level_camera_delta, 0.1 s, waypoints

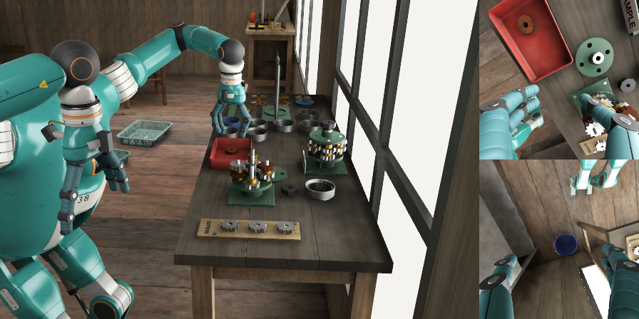R -241 386 685, 1 100 0, 33 0 94, 126, tips 0 -75 146, 12 74 147, -12 74 147. L -21 484 1309, 0 100 1, 83 0 -55, 61, tips 0 40 146, 12 -39 146, -12 -38 146. Base. Camera 633, 0 41 91, 100 -1 0

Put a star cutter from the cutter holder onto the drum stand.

R500500500500500501500 L502481394499538500500t500500500i500499500m500500500 B500500500
